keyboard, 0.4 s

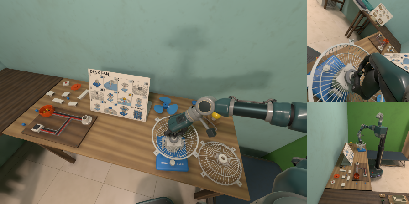R 102 559 273, -1 100 0, -99 -1 -14, 8, tips 17 31 106, 18 63 107, 6 45 63, -10 43 56, -22 42 51. Base. Camera 728, 0 75 66, 100 0 0

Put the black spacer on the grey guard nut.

> f17 s1 x8
